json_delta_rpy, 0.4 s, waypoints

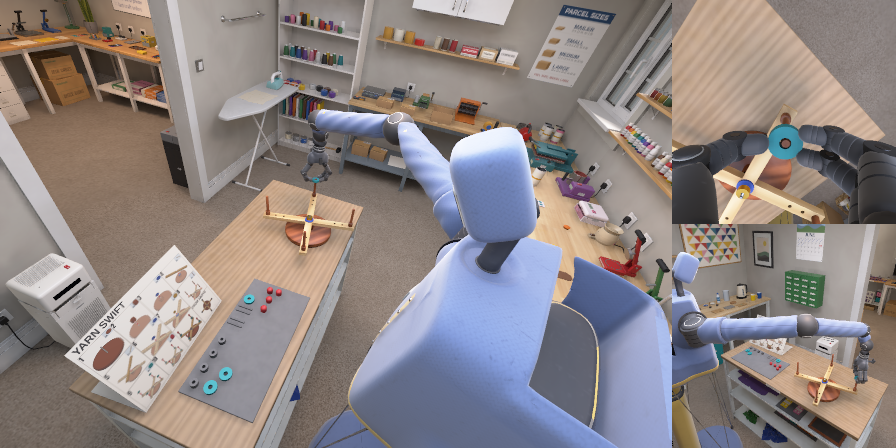R 941 -635 186, -1 3 -100, -51 -86 -2, 32, tips 0 -29 158, 15 26 160, -15 26 160. Base. Camera 89 475 1093, 40 -65 -65, -78 -61 13

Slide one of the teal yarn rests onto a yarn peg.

{"arm": {"position": {"x": -0.3, "y": 0.3, "z": -8.6}, "grip": 0.11, "thumb": {"thumb_x": 0.0, "thumb_y": 3.7, "thumb_z": -1.6}, "index": {"index_x": 0.0, "index_y": -2.6, "index_z": -1.2}, "middle": {"middle_x": 0.0, "middle_y": -3.7, "middle_z": -1.5}}}
